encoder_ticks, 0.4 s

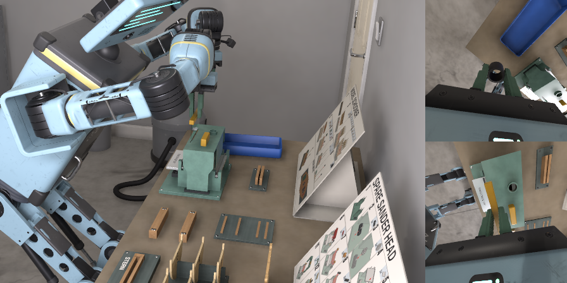R joints 140 14 -80 104 110 -100 2, 405 -2 208, 1 0 -100, 100 1 1, 12. L joints 142 63 -80 124 -67 107 -83, 389 283 211, 1 0 -100, 51 -86 0, 32. Torso joints 319. Base. Camera 704 -1506 752, -15 91 -38, 98 18 4
3644,2209,1140,3231,3297,916,2074,12,3669,2766,1143,3464,1290,3267,1099,32,319,0,0,2048

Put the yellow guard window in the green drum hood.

3648,2212,1124,3241,3298,933,2076,0,3670,2766,1143,3463,1292,3268,1100,20,318,0,0,2048
